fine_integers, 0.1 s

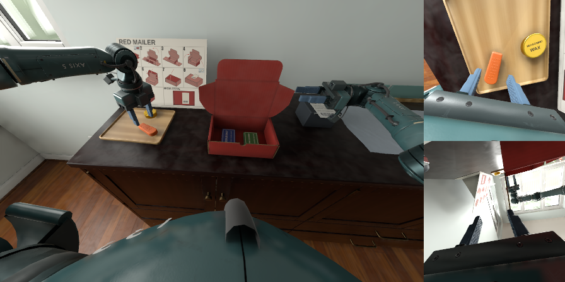R 623 -234 155, 7 100 -7, -100 7 0, 55. L 507 338 73, 4 9 -99, 92 -40 0, 55. Base. Head 9 46. Camera 109 12 400, 69 10 -72, 15 -99 0
62322,-23360,15515,-12091,12883,11287,5502,50655,33803,7288,-25857,-16864,-1336,5530,0,0,0,1503,8006

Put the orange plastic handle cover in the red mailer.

62338,-23357,15493,-12091,12883,11288,5502,50505,33783,4637,-26084,-16531,-1346,5530,-7,-12,0,1531,7996
